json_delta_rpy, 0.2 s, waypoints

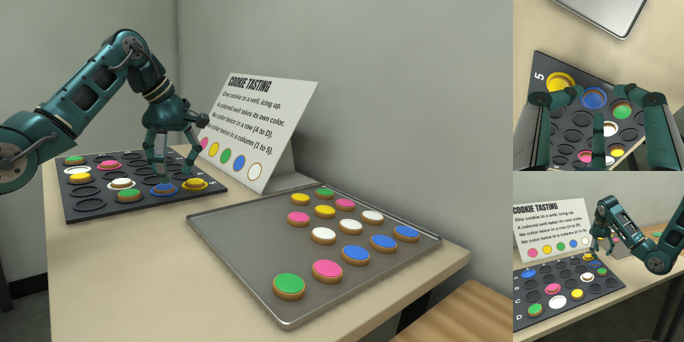R 441 57 73, -1 0 -100, -97 25 1, 53, tips 0 -35 152, 30 17 153, -30 17 152. Base. Camera 140 -502 296, 67 66 -33, 72 -70 5

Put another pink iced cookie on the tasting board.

{"arm": {"position": {"x": 29.7, "y": -50.6, "z": -1.7}, "rotation": {"roll": -0.2, "pitch": -0.6, "yaw": -4.9}, "grip": 0.35, "thumb": {"thumb_x": 0.0, "thumb_y": 0.2, "thumb_z": 0.0}, "index": {"index_x": 0.0, "index_y": 0.3, "index_z": -0.1}, "middle": {"middle_x": 0.1, "middle_y": -0.2, "middle_z": -0.1}}}
